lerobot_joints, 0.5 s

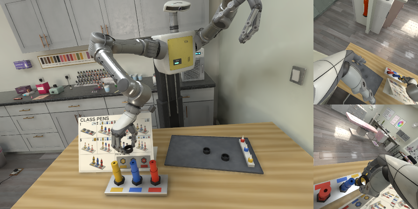R joints 80 84 -105 83 -113 68 -71, 571 -617 188, 0 0 -100, 14 -99 0, 29, tips 14 26 134, 26 71 135, 6 70 136, -11 46 60. L joints 110 2 -31 32 71 -101 81, 693 -204 586, -42 -54 -73, -79 -17 59, 104, tips 9 10 133, 25 -112 135, 6 -113 135, -11 -113 131. Torso joints 895. Base. Camera 1109 -708 593, -83 38 -40, 46 88 -12
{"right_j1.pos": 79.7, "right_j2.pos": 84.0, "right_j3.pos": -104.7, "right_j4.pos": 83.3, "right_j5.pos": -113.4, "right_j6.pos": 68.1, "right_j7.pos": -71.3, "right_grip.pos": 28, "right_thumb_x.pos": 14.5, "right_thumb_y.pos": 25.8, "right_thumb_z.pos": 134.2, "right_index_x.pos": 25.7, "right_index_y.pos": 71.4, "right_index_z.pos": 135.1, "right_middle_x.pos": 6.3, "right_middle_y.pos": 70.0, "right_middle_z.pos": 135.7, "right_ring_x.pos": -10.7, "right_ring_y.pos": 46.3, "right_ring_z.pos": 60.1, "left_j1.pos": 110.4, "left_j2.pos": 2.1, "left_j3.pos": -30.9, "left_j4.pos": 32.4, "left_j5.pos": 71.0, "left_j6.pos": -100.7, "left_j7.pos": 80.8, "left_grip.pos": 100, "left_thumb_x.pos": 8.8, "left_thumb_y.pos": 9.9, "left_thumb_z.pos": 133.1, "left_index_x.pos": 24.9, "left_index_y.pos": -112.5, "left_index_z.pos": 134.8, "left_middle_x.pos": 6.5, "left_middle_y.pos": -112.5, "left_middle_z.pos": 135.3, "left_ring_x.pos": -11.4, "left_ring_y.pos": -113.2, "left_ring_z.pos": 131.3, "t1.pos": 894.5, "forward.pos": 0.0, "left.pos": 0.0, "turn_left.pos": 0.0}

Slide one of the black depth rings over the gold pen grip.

{"right_j1.pos": 73.4, "right_j2.pos": 85.5, "right_j3.pos": -105.0, "right_j4.pos": 76.3, "right_j5.pos": -112.6, "right_j6.pos": 59.0, "right_j7.pos": -76.7, "right_grip.pos": 13, "right_thumb_x.pos": 14.5, "right_thumb_y.pos": 43.8, "right_thumb_z.pos": 129.2, "right_index_x.pos": 24.5, "right_index_y.pos": 63.1, "right_index_z.pos": 133.0, "right_middle_x.pos": 6.1, "right_middle_y.pos": 60.7, "right_middle_z.pos": 132.4, "right_ring_x.pos": -10.6, "right_ring_y.pos": 45.5, "right_ring_z.pos": 60.6, "left_j1.pos": 110.3, "left_j2.pos": 2.2, "left_j3.pos": -30.9, "left_j4.pos": 32.5, "left_j5.pos": 71.0, "left_j6.pos": -100.7, "left_j7.pos": 80.8, "left_grip.pos": 100, "left_thumb_x.pos": 8.8, "left_thumb_y.pos": 9.9, "left_thumb_z.pos": 133.1, "left_index_x.pos": 24.9, "left_index_y.pos": -112.5, "left_index_z.pos": 134.8, "left_middle_x.pos": 6.5, "left_middle_y.pos": -112.5, "left_middle_z.pos": 135.3, "left_ring_x.pos": -11.4, "left_ring_y.pos": -113.2, "left_ring_z.pos": 131.3, "t1.pos": 894.4, "forward.pos": 0.0, "left.pos": 0.0, "turn_left.pos": 0.0}
